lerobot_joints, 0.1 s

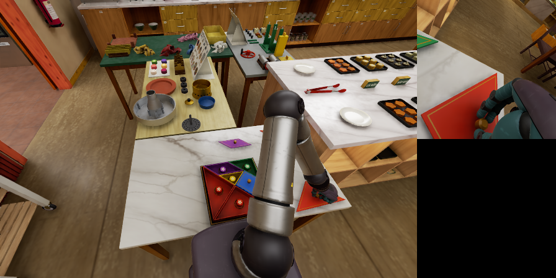R joints 22 62 -40 112 -17 -4 84, 256 -424 31, 0 1 -100, -26 -97 -1, 15, tips 15 31 124, 23 60 126, 6 61 125, -10 40 66, -22 39 59. Torso joints 723. Base. Camera 18 140 825, 64 -10 -76, -16 -99 0
{"j1.pos": 22.4, "j2.pos": 62.4, "j3.pos": -39.8, "j4.pos": 111.8, "j5.pos": -17.1, "j6.pos": -4.4, "j7.pos": 83.9, "grip.pos": 15, "thumb_x.pos": 15.2, "thumb_y.pos": 31.0, "thumb_z.pos": 124.3, "index_x.pos": 23.4, "index_y.pos": 59.8, "index_z.pos": 125.8, "middle_x.pos": 6.0, "middle_y.pos": 61.2, "middle_z.pos": 125.4, "ring_x.pos": -9.6, "ring_y.pos": 40.4, "ring_z.pos": 66.3, "little_x.pos": -21.5, "little_y.pos": 39.5, "little_z.pos": 59.2, "t1.pos": 723.3, "forward.pos": 0.0, "left.pos": 0.0, "turn_left.pos": 0.0}

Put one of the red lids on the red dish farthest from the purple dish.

{"j1.pos": 22.2, "j2.pos": 62.9, "j3.pos": -39.8, "j4.pos": 111.7, "j5.pos": -16.8, "j6.pos": -4.7, "j7.pos": 84.1, "grip.pos": 7, "thumb_x.pos": 15.2, "thumb_y.pos": 34.8, "thumb_z.pos": 124.3, "index_x.pos": 23.4, "index_y.pos": 54.8, "index_z.pos": 125.8, "middle_x.pos": 6.0, "middle_y.pos": 56.3, "middle_z.pos": 125.4, "ring_x.pos": -9.6, "ring_y.pos": 40.4, "ring_z.pos": 66.0, "little_x.pos": -21.4, "little_y.pos": 39.5, "little_z.pos": 58.8, "t1.pos": 723.3, "forward.pos": -0.1, "left.pos": 0.2, "turn_left.pos": 0.0}
